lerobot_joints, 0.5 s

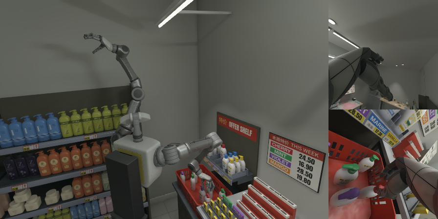R joints 82 45 -125 99 -111 79 -27, 468 -348 819, -17 -13 -98, 25 -96 9, 35, tips 14 25 134, 26 76 135, 7 76 136, -10 43 71. L joints 151 15 62 58 144 -56 70, 60 357 2043, -63 76 -17, 57 29 -77, 104, tips 9 10 133, 25 -112 135, 6 -113 135, -11 -113 131. Torso joints 799. Base. Camera -729 -760 1855, 81 54 -25, 54 -84 -7
{"right_j1.pos": 82.3, "right_j2.pos": 45.3, "right_j3.pos": -125.2, "right_j4.pos": 98.5, "right_j5.pos": -111.4, "right_j6.pos": 78.8, "right_j7.pos": -27.4, "right_grip.pos": 34, "right_thumb_x.pos": 14.4, "right_thumb_y.pos": 25.0, "right_thumb_z.pos": 133.9, "right_index_x.pos": 25.8, "right_index_y.pos": 76.0, "right_index_z.pos": 135.5, "right_middle_x.pos": 7.0, "right_middle_y.pos": 76.3, "right_middle_z.pos": 135.6, "right_ring_x.pos": -10.3, "right_ring_y.pos": 43.1, "right_ring_z.pos": 71.2, "left_j1.pos": 150.5, "left_j2.pos": 15.1, "left_j3.pos": 61.7, "left_j4.pos": 58.0, "left_j5.pos": 144.0, "left_j6.pos": -56.5, "left_j7.pos": 69.9, "left_grip.pos": 100, "left_thumb_x.pos": 8.8, "left_thumb_y.pos": 10.0, "left_thumb_z.pos": 133.1, "left_index_x.pos": 24.9, "left_index_y.pos": -112.4, "left_index_z.pos": 134.9, "left_middle_x.pos": 6.5, "left_middle_y.pos": -112.6, "left_middle_z.pos": 135.3, "left_ring_x.pos": -11.3, "left_ring_y.pos": -113.3, "left_ring_z.pos": 131.3, "t1.pos": 799.0, "forward.pos": 0.0, "left.pos": 0.0, "turn_left.pos": 0.0}

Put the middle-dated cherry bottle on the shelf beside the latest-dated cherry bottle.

{"right_j1.pos": 79.0, "right_j2.pos": 43.8, "right_j3.pos": -125.9, "right_j4.pos": 97.4, "right_j5.pos": -113.8, "right_j6.pos": 77.7, "right_j7.pos": -25.5, "right_grip.pos": 33, "right_thumb_x.pos": 14.3, "right_thumb_y.pos": 24.9, "right_thumb_z.pos": 133.9, "right_index_x.pos": 25.8, "right_index_y.pos": 75.0, "right_index_z.pos": 135.5, "right_middle_x.pos": 7.0, "right_middle_y.pos": 75.3, "right_middle_z.pos": 135.6, "right_ring_x.pos": -10.3, "right_ring_y.pos": 43.0, "right_ring_z.pos": 71.2, "left_j1.pos": 150.5, "left_j2.pos": 15.1, "left_j3.pos": 61.7, "left_j4.pos": 58.0, "left_j5.pos": 144.0, "left_j6.pos": -56.5, "left_j7.pos": 69.9, "left_grip.pos": 100, "left_thumb_x.pos": 8.8, "left_thumb_y.pos": 10.0, "left_thumb_z.pos": 133.1, "left_index_x.pos": 24.9, "left_index_y.pos": -112.4, "left_index_z.pos": 134.9, "left_middle_x.pos": 6.5, "left_middle_y.pos": -112.6, "left_middle_z.pos": 135.3, "left_ring_x.pos": -11.4, "left_ring_y.pos": -113.3, "left_ring_z.pos": 131.3, "t1.pos": 799.0, "forward.pos": 0.0, "left.pos": 0.1, "turn_left.pos": 0.0}
